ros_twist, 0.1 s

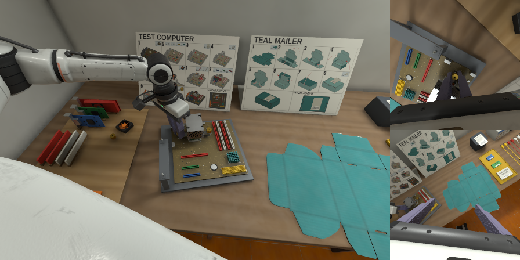R 369 -219 389, 42 3 -91, -34 -92 -19, 128. L 471 239 51, 6 -10 -99, 38 92 -7, 18. Base. Camera 141 30 528, 59 26 -77, 40 -92 0

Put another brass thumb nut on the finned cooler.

right_twist: {linear: {x: 0.000, y: 0.000, z: 0.000}, angular: {x: 0.00, y: 0.00, z: 0.00}}
right_gripper: {position: 0.128}
left_twist: {linear: {x: 0.000, y: 0.000, z: 0.000}, angular: {x: 0.02, y: -0.02, z: -0.04}}
left_gripper: {position: 0.012}
cmd_vel: {linear: {x: 0.000, y: 0.000}, angular: {z: 0.00}}
